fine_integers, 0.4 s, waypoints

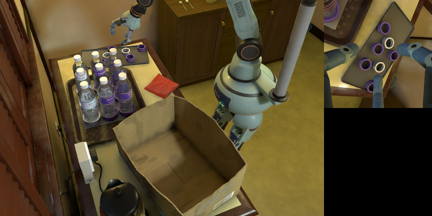R 515 -304 202, 43 -28 -86, -13 -96 25, 67, tips 0 -42 146, 35 21 146, -36 21 147. Base. Camera 847 907 1021, -28 -62 -73, -91 41 0
51482,-30391,20196,27898,-994,6543,6678,0,-4155,14632,3538,2081,14644,-3596,2086,14658,0,0,0

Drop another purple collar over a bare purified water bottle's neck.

47100,-37327,6761,27540,-2767,6190,6734,0,-4223,14634,3558,2090,14622,-3590,2071,14661,7,11,0
